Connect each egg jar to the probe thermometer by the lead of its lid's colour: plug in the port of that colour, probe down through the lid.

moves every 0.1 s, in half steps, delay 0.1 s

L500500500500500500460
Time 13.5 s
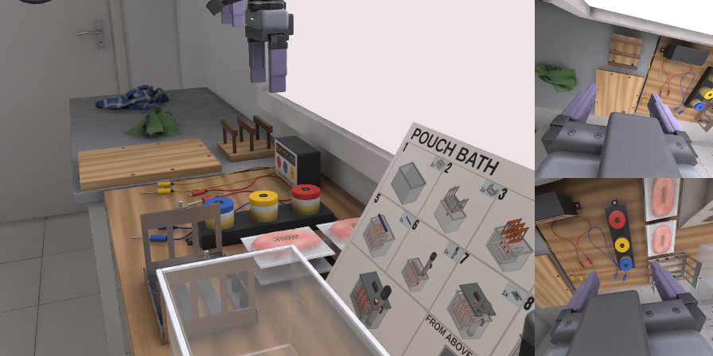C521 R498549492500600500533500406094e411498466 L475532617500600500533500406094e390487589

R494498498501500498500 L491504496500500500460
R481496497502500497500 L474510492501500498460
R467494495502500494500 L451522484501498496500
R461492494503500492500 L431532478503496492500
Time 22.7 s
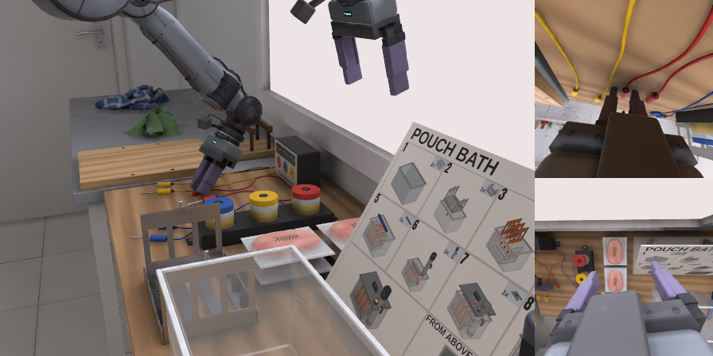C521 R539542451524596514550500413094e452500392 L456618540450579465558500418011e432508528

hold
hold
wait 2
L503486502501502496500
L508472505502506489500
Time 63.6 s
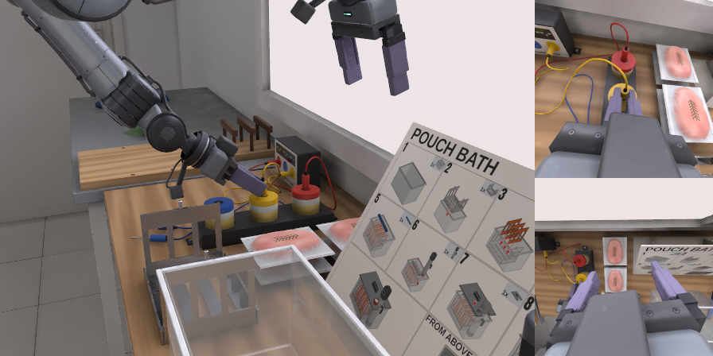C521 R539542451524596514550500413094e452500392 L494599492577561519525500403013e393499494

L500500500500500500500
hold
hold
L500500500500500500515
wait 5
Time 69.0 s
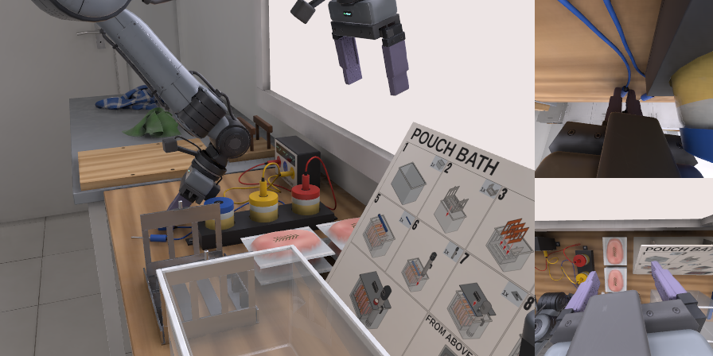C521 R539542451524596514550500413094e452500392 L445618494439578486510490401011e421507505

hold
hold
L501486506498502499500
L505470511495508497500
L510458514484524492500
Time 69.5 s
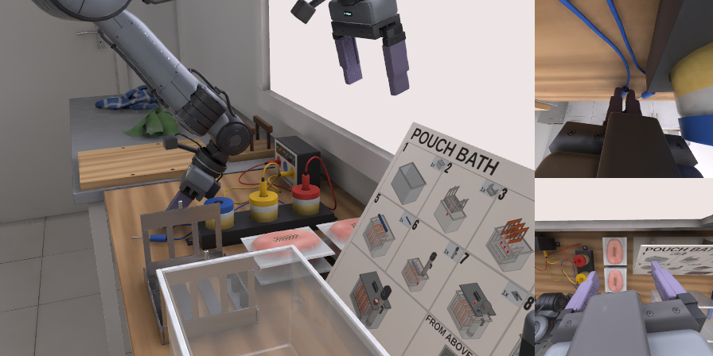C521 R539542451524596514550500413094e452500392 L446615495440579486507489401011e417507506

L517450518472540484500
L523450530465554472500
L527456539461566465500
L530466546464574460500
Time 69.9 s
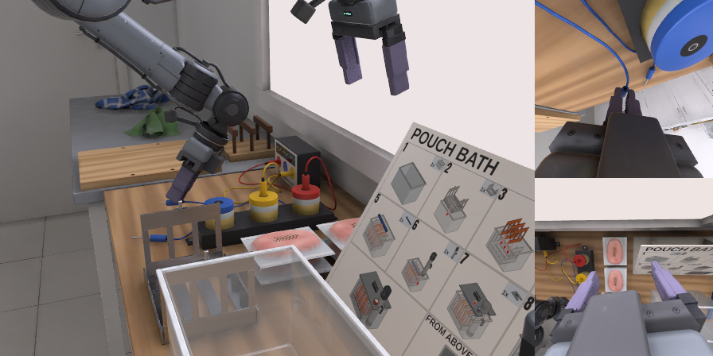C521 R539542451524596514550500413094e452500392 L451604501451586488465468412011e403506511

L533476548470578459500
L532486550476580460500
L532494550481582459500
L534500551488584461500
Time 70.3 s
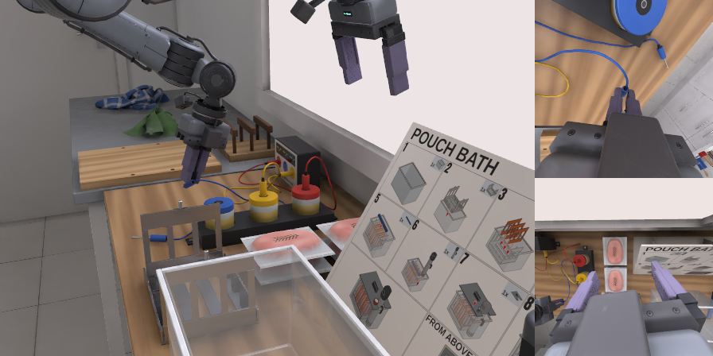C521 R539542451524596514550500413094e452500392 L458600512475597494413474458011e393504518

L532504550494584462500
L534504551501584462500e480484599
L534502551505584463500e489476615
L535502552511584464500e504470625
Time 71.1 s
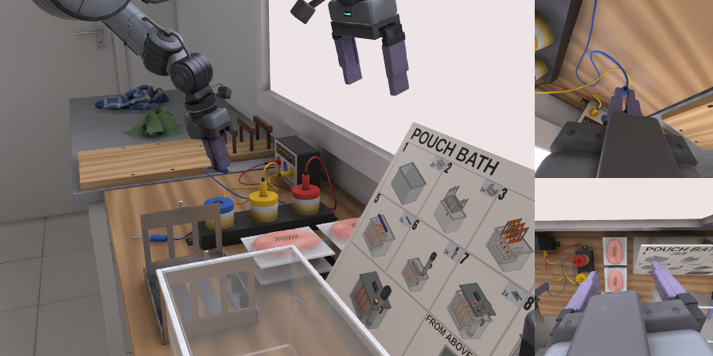C521 R539542451524596514550500413094e452499392 L473601534527596509432512572011e392495558

L550506569543564468500
L567522566534540467500
L582536557521516471500
L582534539509502482500
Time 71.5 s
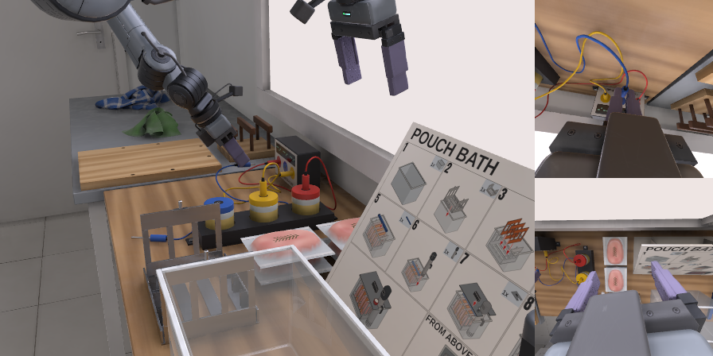C521 R539542451524596514550500413094e452500392 L488606551556580520467500594011e402495564

L566524524
L542514516
L523506508
hold
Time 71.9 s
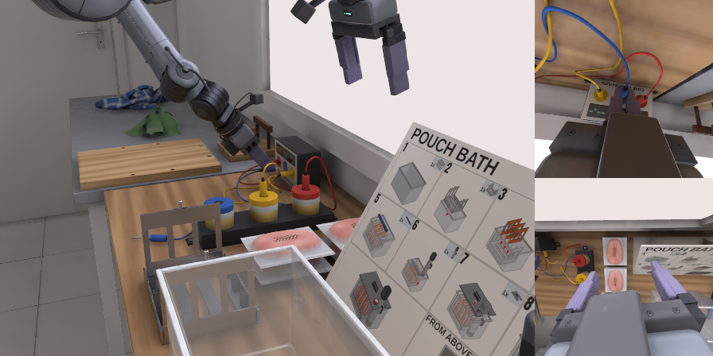C521 R539542451524596514550500413094e452500392 L499609555558579521467500594011e411498561

hold
hold
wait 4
L503498502499498502500
L508498503499496502500
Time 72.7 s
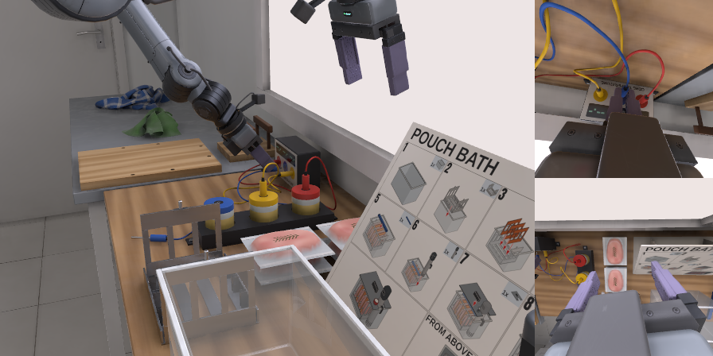C521 R539542451524596514550500413094e452500392 L499609555558579521466500594011e411498561

L512498503
L511500502
L509500504
L511500505
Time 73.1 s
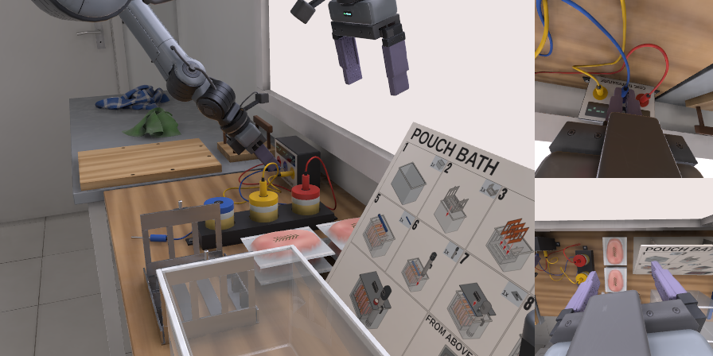C521 R539542451524596514550500413094e452500392 L501609555557579521465500594011e412499561

hold
hold
hold
L511496505
L517496507501500498500
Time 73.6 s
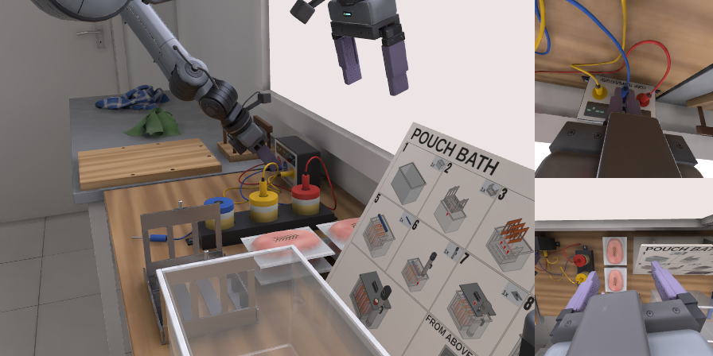C521 R539542451524596514550500413094e452500392 L502609556557580521465500594011e413499561

L523494508502498497500
L525492509502498494500
L530492513
L536490514503500492500
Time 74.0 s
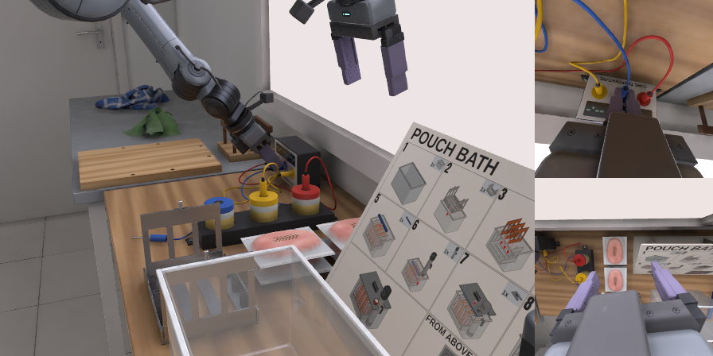C521 R538542451524596514550500413094e452500392 L503609556557580522464500593011e414499561

L536490514
hold
L521492509501498496500
L511496505499500497500
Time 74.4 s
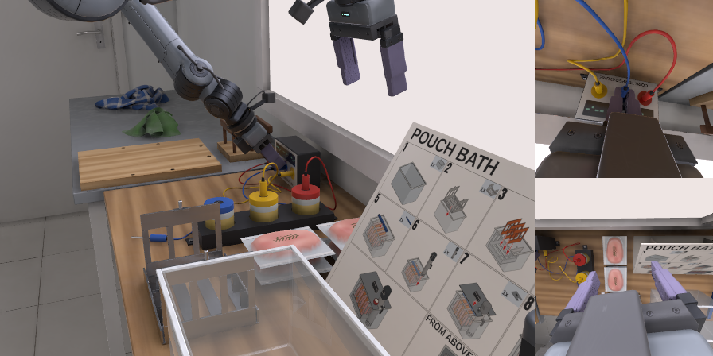C521 R538542451524596514550500413094e452500392 L504609557556580522465500594011e415499561

L503498502499500497500
L498500499500500500500
L497500498
hold
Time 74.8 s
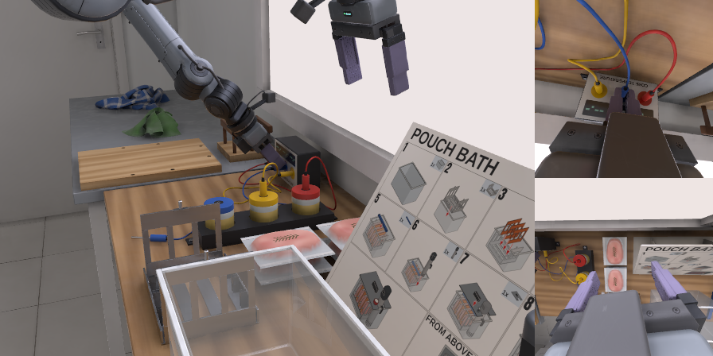C521 R539542451524596514550500413094e452500392 L504609557556580521465500594011e415499561

hold
L497500498500500500518
hold
hold
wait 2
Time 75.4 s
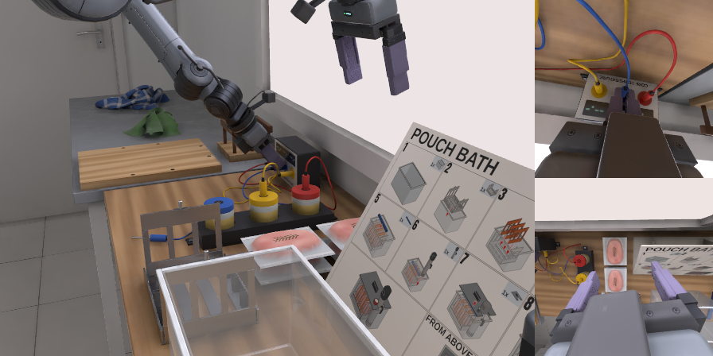C521 R539542451524596514550500413094e452500392 L504609557557580521465500594016e414499561

hold
hold
hold
L492484497
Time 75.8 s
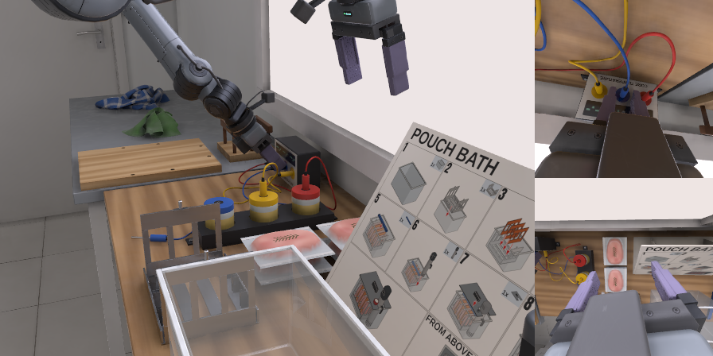C521 R539542451524596514550500413094e452500392 L504609556556580521465500594029e414499561

L484466492
L470454480494494498500
L461446465485486497500
L453456448468470501500
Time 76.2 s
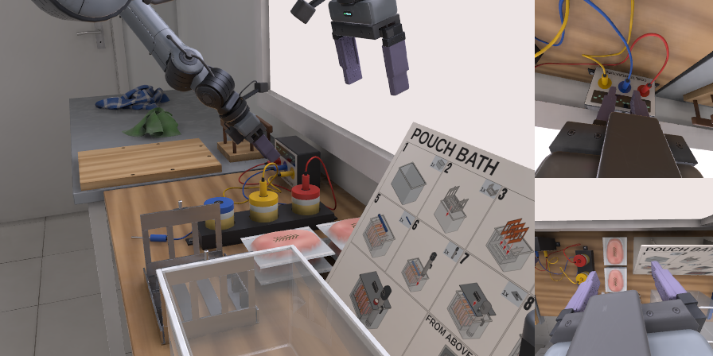C521 R539542451524596514550500413094e452500392 L497600552556580520460505592029e405495566

L452472435453454505500
L455488427449446512500
L456500428452442519500
L459506432456436524500e471518445
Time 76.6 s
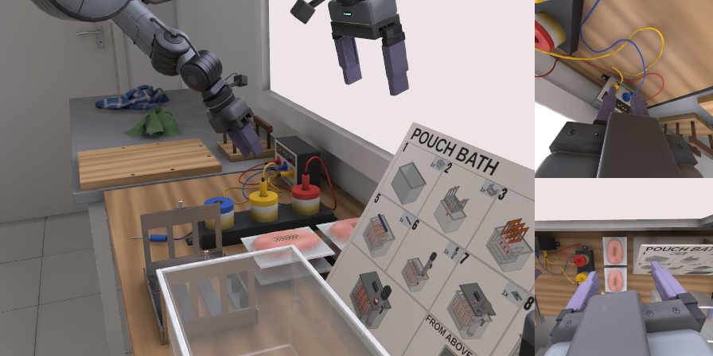C521 R539542451524596514550500413094e452500392 L487596537543590509427529562029e395495561

L460506433460432529500e477524430
L460506438467430531500e482526419
L460504440475428534500
L459504439484426535500
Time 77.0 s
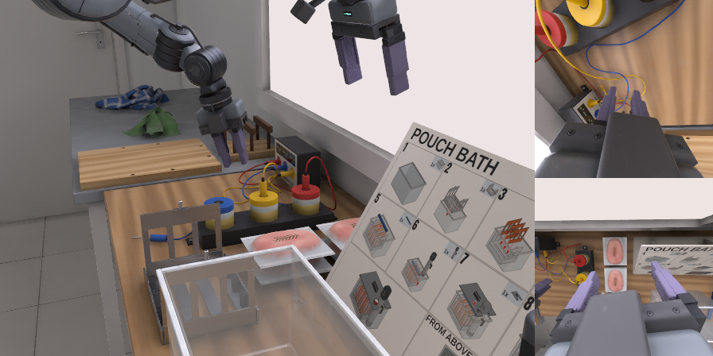C521 R539542451524596514550500413094e452499392 L478597522518598501402518507029e391500543

L460504440491426535500
L459502442500426536500
L459502442509426537500
L459502442519428536500
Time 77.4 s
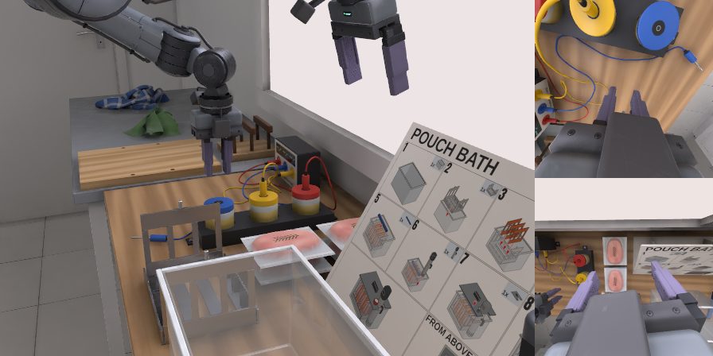C521 R539542451524596514550500413094e452499392 L469598509490599502413492451029e395504527

L459500442528430533500
L455504441535434530500
L451510439542438527500
L449522435546448525500
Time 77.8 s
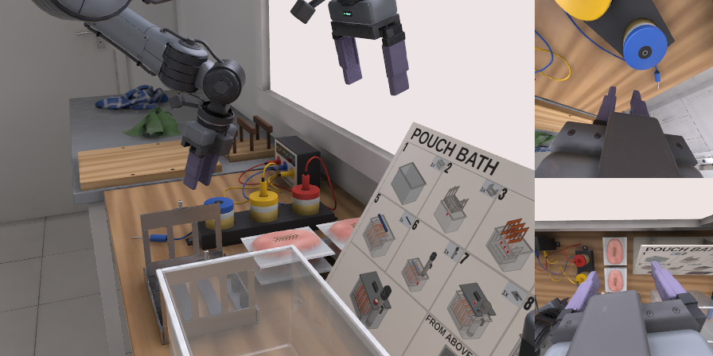C521 R539542451524596514550500413094e452499392 L458599496463592515451494413029e409508523

L449532435542458523500
L455536444529476521500
L461536458515494517500
L474530474505500511500
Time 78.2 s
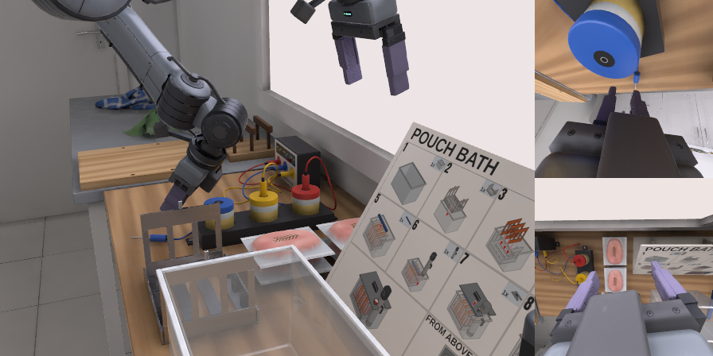C521 R539542451524596514550500413094e452499392 L449607483445579526469510405029e423507508

L484520485
L493510493
hold
hold
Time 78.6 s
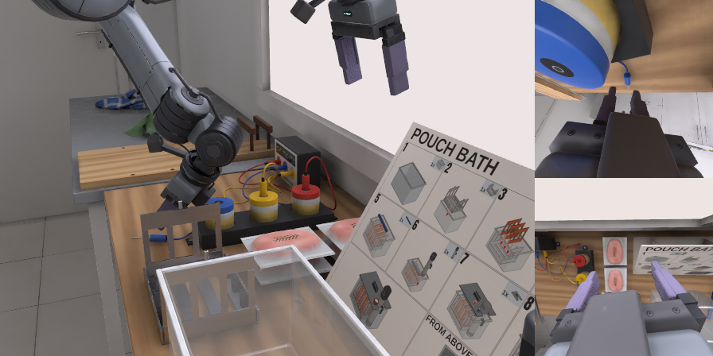C521 R539542451524596514550500413094e452499392 L446609481444578527469510405029e425506504

hold
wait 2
Le496502509
hold
Le495502516
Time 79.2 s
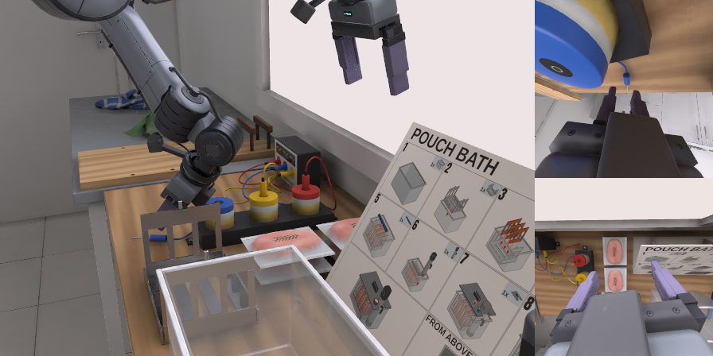C521 R539542451524596514550500413094e452499392 L447609481444578526469509405029e424507505

L500502500
L498508503
L496516499
L493522503
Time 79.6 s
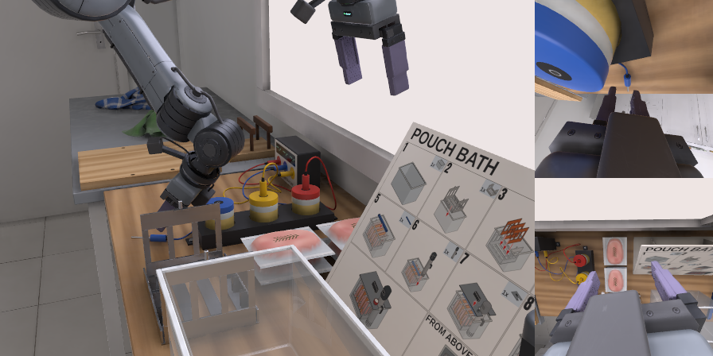C521 R539542451524596514550500413094e452499392 L446611481444578526469509405029e424507506

L492528504
L492526504
L494520501e512500496
L496514502e508500503
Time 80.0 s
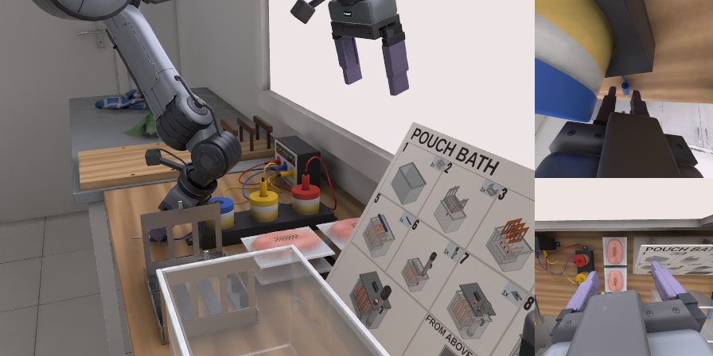C521 R539542451524596514550500413094e452499392 L444617482444578526469509405029e428506504

L496508502e505500503
L500504500
hold
hold
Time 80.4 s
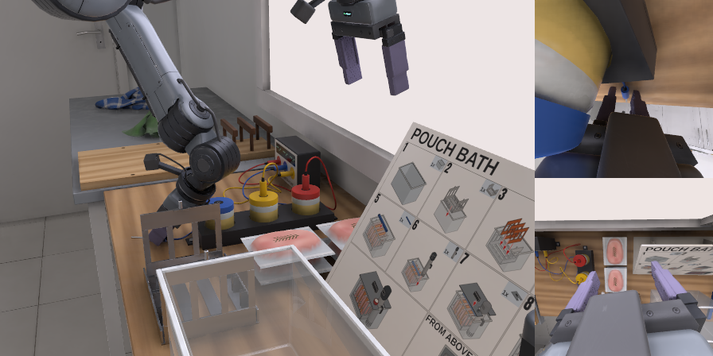C521 R539542451524596514550500413094e452499392 L444618482444578526469509405029e429506504

hold
L498500499500500500472
hold
L500500500
hold
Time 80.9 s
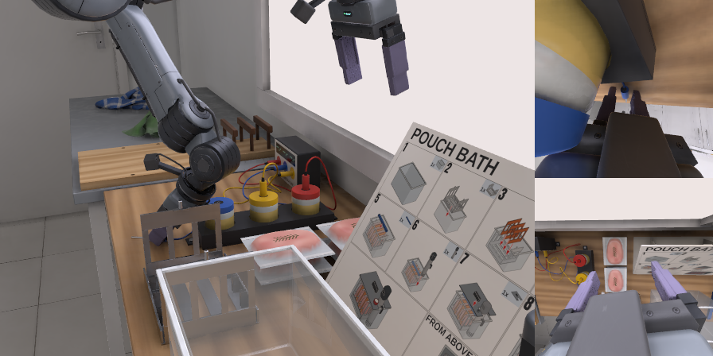C521 R539542451524596514550500413094e452499392 L444618482444578526469509405019e429506504

hold
hold
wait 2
L502484501499498497500
L503468499497498493500
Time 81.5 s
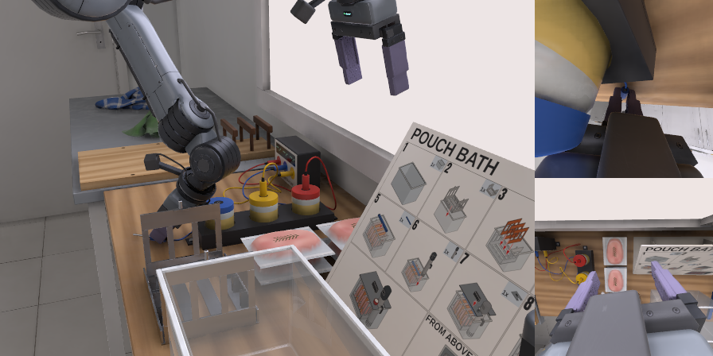C521 R539542451524596514550500413094e452499392 L444618482444578526469509405013e429506504

L503464499490494482500
L506464494485488468500
L509460494482482455500e386492557
L516454494480478436500
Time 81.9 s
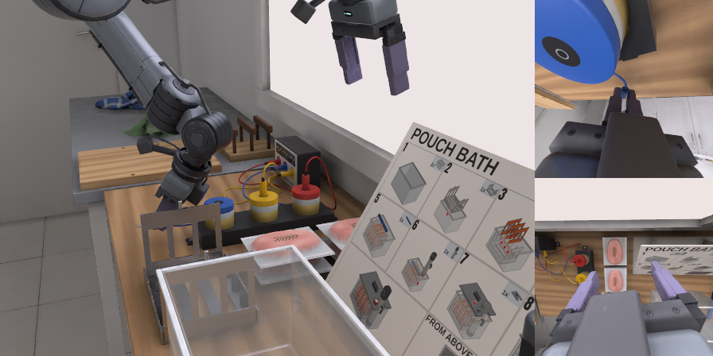C521 R539542451524596514550500413094e452499392 L445610482454587518475507403013e413508514

L520448494478474424500
L526444498484472415500
L533442498490470410500e424462560
L538438501498470408500e442470522
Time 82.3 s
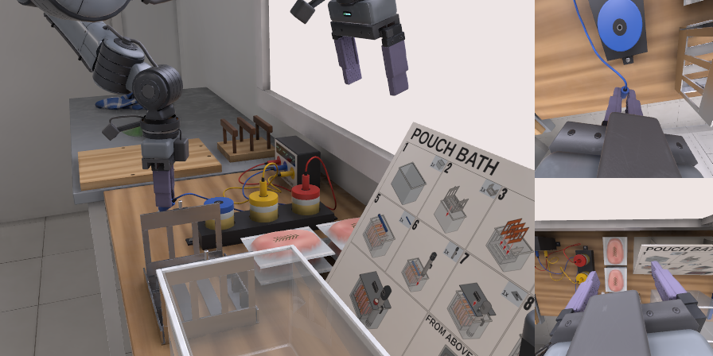C521 R539542451524596514550500413094e452500392 L451597481514599500499500400013e384499533

L543434507506470411500
L558438514516470414500
L568454516517474427500
L568486513510486459500
